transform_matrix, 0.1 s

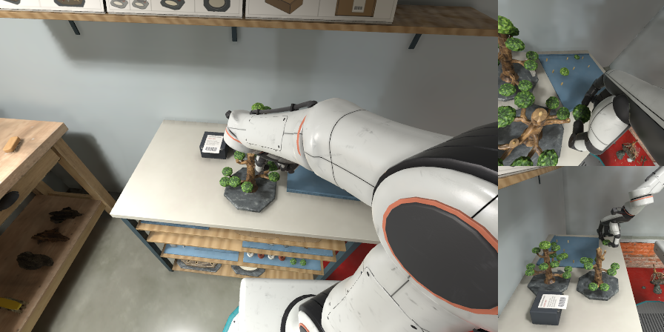R 515 90 204, 10 6 -99, 49 -87 -1, 22, tips 24 37 154, 24 96 156, 9 64 89, -14 61 80, -31 59 72. Base. Camera 18 159 786, 65 2 -76, 3 -100 0
matrix: 0.864 0.494 0.102 0.515 0.490 -0.870 0.064 0.090 0.120 -0.005 -0.993 0.204; gripper: 0.022; thumb: 0.024 0.037 0.154; index: 0.024 0.096 0.156; middle: 0.009 0.064 0.089; ring: -0.014 0.061 0.080; little: -0.031 0.059 0.072
base: 0.000 0.000 0.000

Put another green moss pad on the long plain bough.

matrix: 0.864 0.494 0.102 0.516 0.490 -0.870 0.063 0.093 0.120 -0.005 -0.993 0.202; gripper: 0.007; thumb: 0.025 0.044 0.152; index: 0.025 0.090 0.154; middle: 0.009 0.063 0.089; ring: -0.014 0.061 0.079; little: -0.030 0.059 0.073
